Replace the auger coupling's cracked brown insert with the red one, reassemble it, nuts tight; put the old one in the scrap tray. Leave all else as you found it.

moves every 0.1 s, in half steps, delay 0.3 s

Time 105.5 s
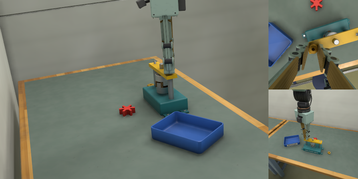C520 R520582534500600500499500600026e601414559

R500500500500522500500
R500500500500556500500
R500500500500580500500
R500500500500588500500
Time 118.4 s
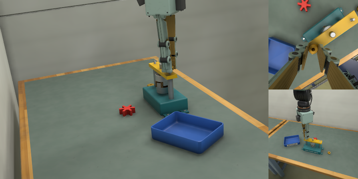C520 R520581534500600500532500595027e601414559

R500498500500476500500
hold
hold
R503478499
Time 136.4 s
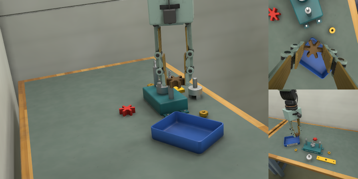C520 R523586502500600502597500475053e600422538

R504558476496508500500
R500534496
hold
hold
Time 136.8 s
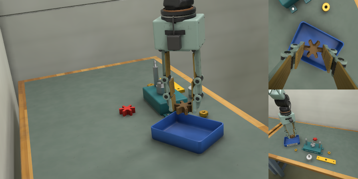C520 R525600488501600502591500460053e595431528

hold
R500516500
R500532500
R500544500
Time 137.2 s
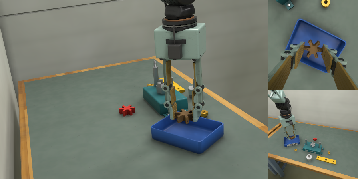C520 R525603488500600500591500459053e595432528

R500542500
R500540500499502502500
R500538500499502502513
R500522500
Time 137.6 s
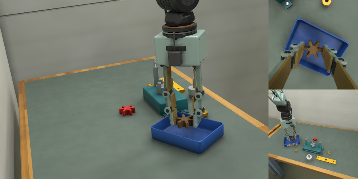C520 R525609488501600500591500459053e591436526

hold
hold
hold
hold
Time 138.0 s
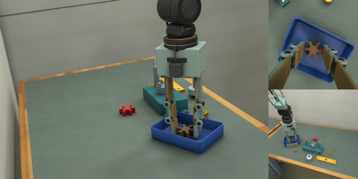C520 R525615488500600500591500459056e590439525

hold
hold
R500476500
R499450502500498500503
R490436513500496500500
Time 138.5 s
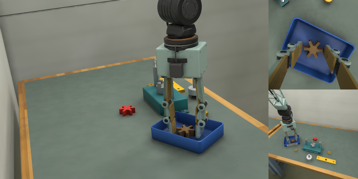C520 R525615488500600500591500459066e590439525

R475444529501492498500
R454460554501484498500
R438468576500478500500
R428482589500476500500
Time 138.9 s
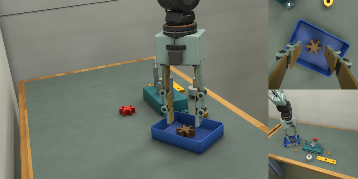C520 R523605490500600500592500461069e593433529

R426494590500474500500
R426500589502474501500
R426504590502474501500
R426508590502474501500
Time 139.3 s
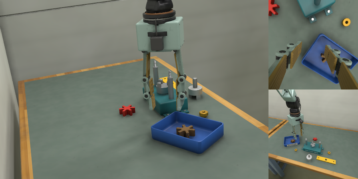C520 R510600507500600499597499478069e587433541

R425516588501474503500
R428524585501476503500
R434530581503478503500
R451540562503484503500
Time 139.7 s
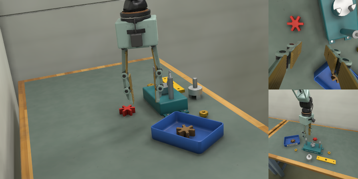C520 R494602525501600499600499497069e578439552

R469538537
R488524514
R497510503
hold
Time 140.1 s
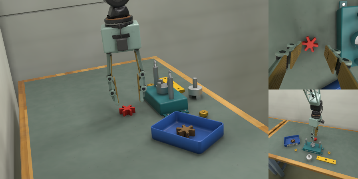C520 R484608538502600499600499508069e570447559

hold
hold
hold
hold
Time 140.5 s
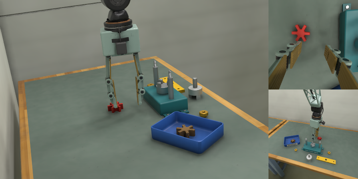C520 R483610539500600500600500508069e569447559

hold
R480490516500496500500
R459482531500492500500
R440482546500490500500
